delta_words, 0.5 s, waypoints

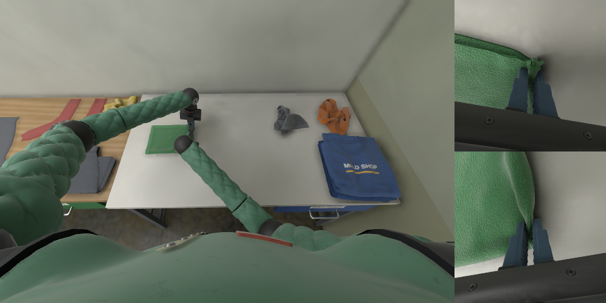R -204 834 539, -10 86 51, 99 12 0, 8. L -208 835 684, -12 99 -8, 99 12 1, 8. Base. Head 0 58. Camera 1675, 0 85 52, 100 0 0

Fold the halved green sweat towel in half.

R left 21 up 35 tipnear 1 tipright 1 close 2 L left 21 up 36 tipright 2 close 2 B500500500 E500500
